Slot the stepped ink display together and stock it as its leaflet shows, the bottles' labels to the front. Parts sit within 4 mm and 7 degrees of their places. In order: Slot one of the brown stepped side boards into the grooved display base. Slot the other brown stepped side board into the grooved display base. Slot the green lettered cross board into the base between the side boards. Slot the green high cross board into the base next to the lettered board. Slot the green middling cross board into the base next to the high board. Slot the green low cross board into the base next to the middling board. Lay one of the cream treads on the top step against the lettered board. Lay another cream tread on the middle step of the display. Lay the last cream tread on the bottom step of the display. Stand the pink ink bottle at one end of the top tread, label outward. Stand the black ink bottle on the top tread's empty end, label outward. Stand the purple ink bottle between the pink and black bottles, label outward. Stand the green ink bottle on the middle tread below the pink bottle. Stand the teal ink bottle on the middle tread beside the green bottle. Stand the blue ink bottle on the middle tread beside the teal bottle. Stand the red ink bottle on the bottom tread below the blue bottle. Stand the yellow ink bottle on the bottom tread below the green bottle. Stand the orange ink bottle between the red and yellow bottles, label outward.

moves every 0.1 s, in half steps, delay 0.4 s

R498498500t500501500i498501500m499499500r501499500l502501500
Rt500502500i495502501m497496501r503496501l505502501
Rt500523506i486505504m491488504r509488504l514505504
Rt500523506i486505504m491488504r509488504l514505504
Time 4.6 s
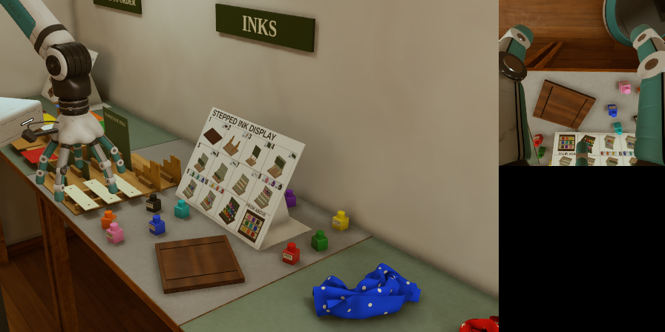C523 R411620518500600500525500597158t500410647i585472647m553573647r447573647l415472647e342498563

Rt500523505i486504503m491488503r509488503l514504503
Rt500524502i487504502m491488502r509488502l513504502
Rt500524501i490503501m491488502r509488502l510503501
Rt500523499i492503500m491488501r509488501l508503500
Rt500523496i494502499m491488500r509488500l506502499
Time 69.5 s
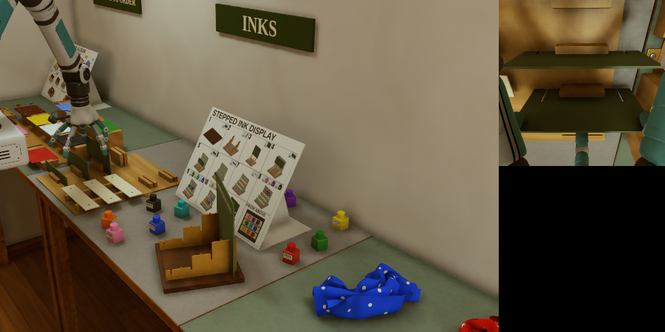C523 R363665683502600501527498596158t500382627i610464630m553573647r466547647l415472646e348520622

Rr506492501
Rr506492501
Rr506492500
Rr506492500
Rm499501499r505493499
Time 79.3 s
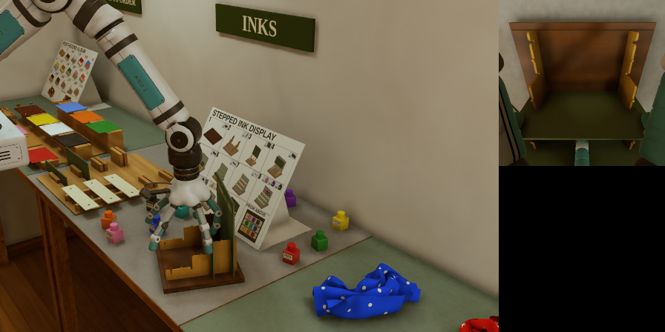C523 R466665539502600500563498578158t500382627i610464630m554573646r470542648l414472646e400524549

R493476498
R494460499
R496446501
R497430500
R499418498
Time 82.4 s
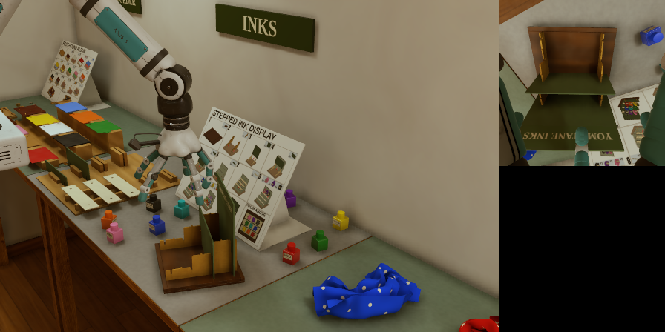C523 R459637546502600500561498579158t500382627i610464630m553573646r467546647l414472646e382507553

R430514578503494500500
R430514578501494502500
R430514578501492502500
R430514578501492502500
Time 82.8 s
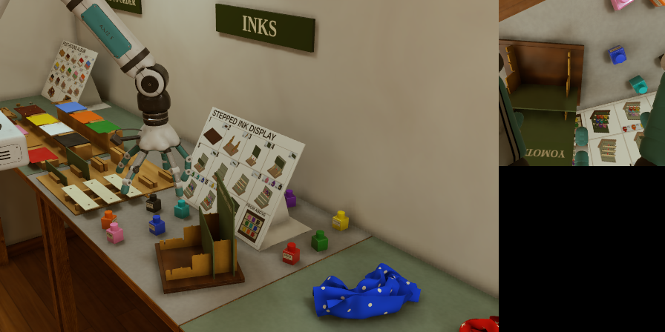C523 R444640563503600500557499582158t500382627i610464630m553573646r467546647l414472646e375503560

R430512578503494500500
R428514577503494500500
R428514577500492500500
R431514577500492500500
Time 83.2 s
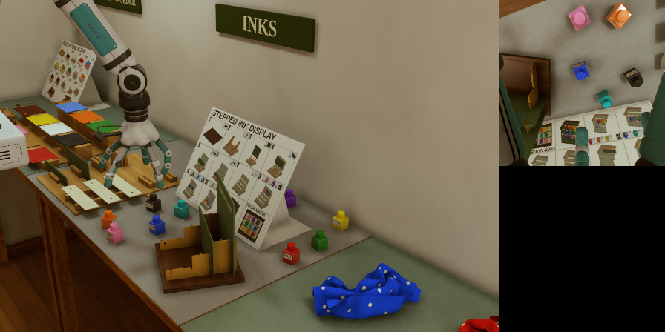C523 R429643580503600500553498585158t500382627i610464630m553573646r467546647l414472646e368500566

R432514578501492502500
R431514577501494502500
R430514578503494500500
R430514578503492500500
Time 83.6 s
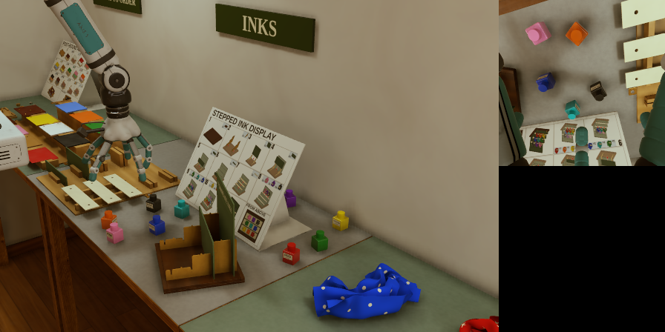C523 R414646598503600500548499588158t500382627i610464630m553573646r467546647l414472646e363498572

R431514577501492502500
R432512578501492502500
R432514578503492500500
R432514578503494500500
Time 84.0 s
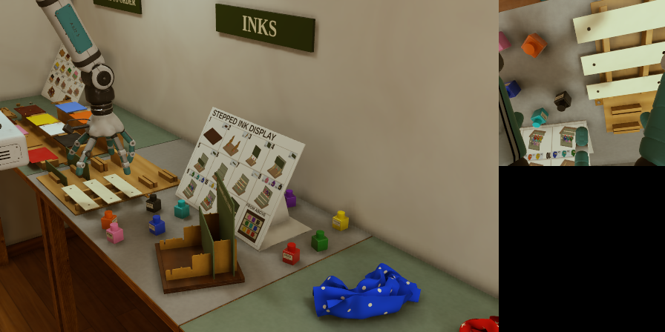C523 R398650615503600500544498590158t500382627i610464630m553573646r467546647l414472646e359499580

R432514578503494503500
R430512578503492503500
R430514578501492502500
R432514578501492502500
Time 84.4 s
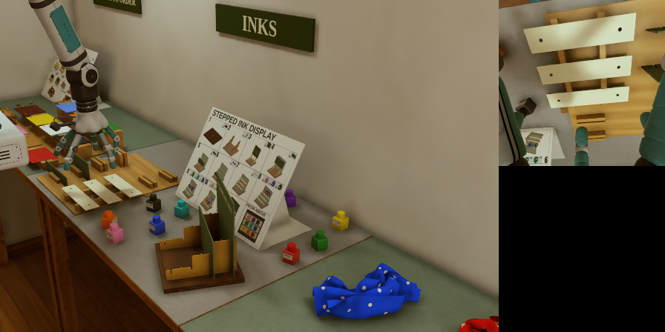C523 R383653632503600501538498592158t500382627i610464630m553573646r467546647l414472646e355501590

R434514580501494502500
R432512578503494500500
R436512573503492500500
R442510565501494502500
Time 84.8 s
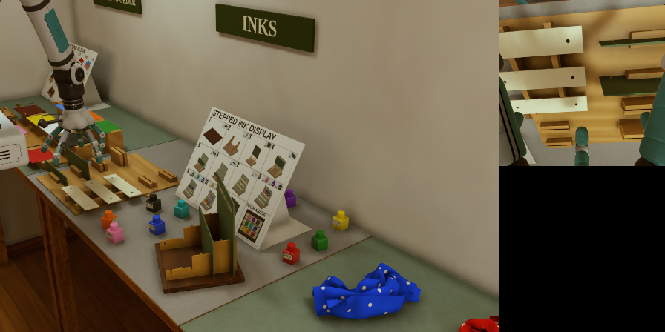C523 R369656647503600501534498594158t500382627i610464630m553573646r467546647l414472646e350504601

R456508547501496502500
R472504528
R489500512
hold
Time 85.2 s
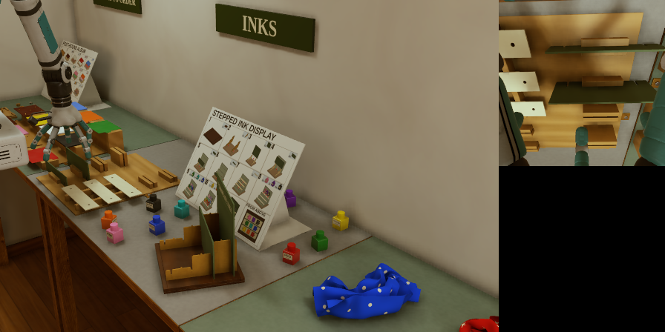C523 R353660666503600501529498596158t500382627i610464630m553573646r467546647l414472646e343510611

R500498497
hold
R499498498500498500500
hold
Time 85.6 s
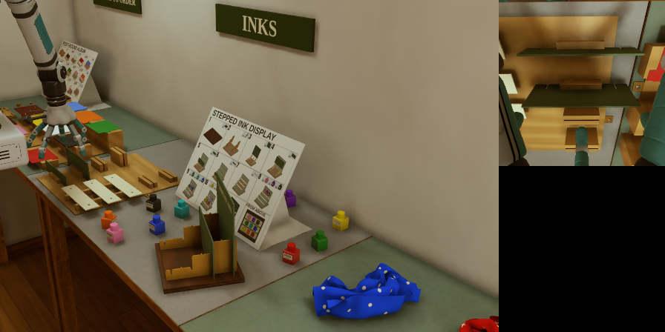C523 R348661672502600502527498596158t500382627i610464630m553573646r467546647l414472646e340513615

R499506496
R496516493
R496530493
R496542495
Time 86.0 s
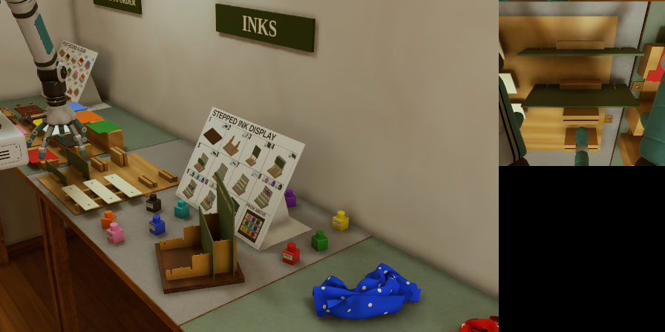C523 R348661672502600502527498596158t500382627i610464630m553573646r467546647l414472646e340513615

R500544497
R504534502
R505520503
hold
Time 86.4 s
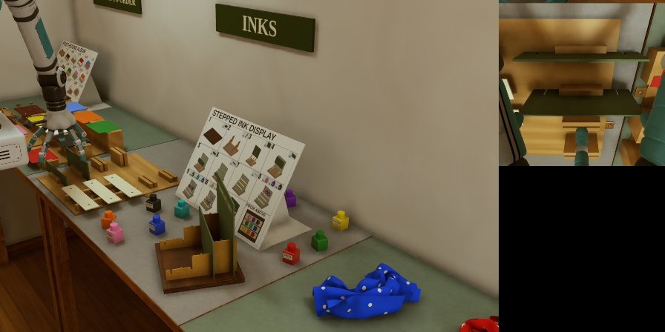C523 R347666672502600502527498596158t500382627i610464630m553573646r467546647l414472646e340515618

hold
Rl501500501
hold
hold
